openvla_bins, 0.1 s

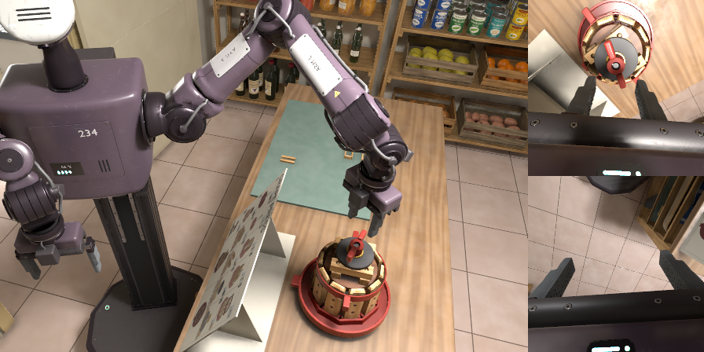R -406 191 883, -2 72 70, 99 -9 12, 110. L 208 96 903, -2 72 69, 56 58 -59, 50. Base. Camera 1856, 2 -72 -70

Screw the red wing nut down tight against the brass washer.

128 128 128 128 128 128 255 128 122 122 128 128 128 116 128 128 128
